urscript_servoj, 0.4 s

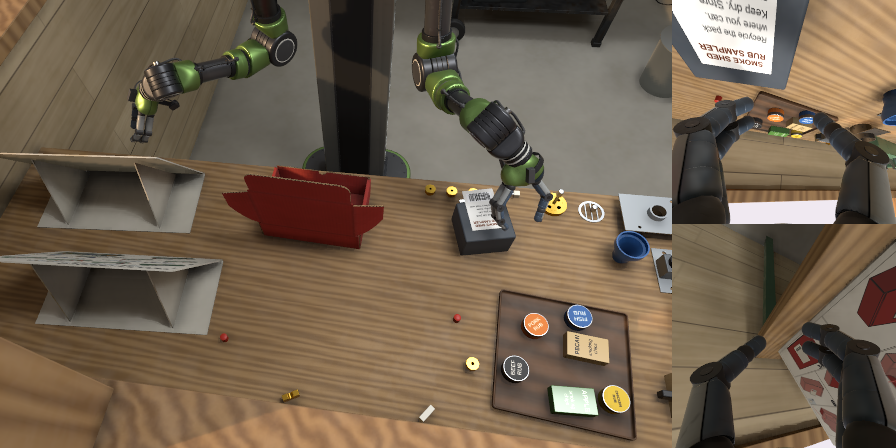R joints 39 -10 120 -49 -92 -66, 328 -566 82, 31 -49 -81, 86 51 1, 39, tips 0 -29 146, 12 28 147, -12 28 146. L joints 19 4 114 -39 -84 -87, 544 447 129, 53 16 -83, -29 96 0, 65, tips 0 42 146, 12 -41 147, -12 -41 147. Torso joints 677. Base. Camera 1137 142 1057, -50 -10 -86, -12 99 -4
servoj([0.6833, -0.1706, 2.0947, -0.8486, -1.5986, -1.1535]) # right
rq_move(176) # right
set_thumb([0.000, -0.029, 0.146]) # right
set_index([0.012, 0.028, 0.147]) # right
set_middle([-0.012, 0.028, 0.146]) # right
servoj([0.3341, 0.0713, 1.9813, -0.6789, -1.4649, -1.5240]) # left
rq_move(123) # left
set_thumb([0.000, 0.042, 0.146]) # left
set_index([0.012, -0.041, 0.147]) # left
set_middle([-0.012, -0.041, 0.147]) # left
set_torso([0.677])
set_base([0.000, 0.000, 0.0000])

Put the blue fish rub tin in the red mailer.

servoj([0.6853, -0.1683, 2.0906, -0.8478, -1.5965, -1.1536]) # right
rq_move(177) # right
set_thumb([0.000, -0.029, 0.145]) # right
servoj([0.3311, 0.0725, 1.9806, -0.6810, -1.4671, -1.5229]) # left
rq_move(122) # left
set_index([0.012, -0.041, 0.146]) # left
set_base([0.007, 0.098, -0.0884])
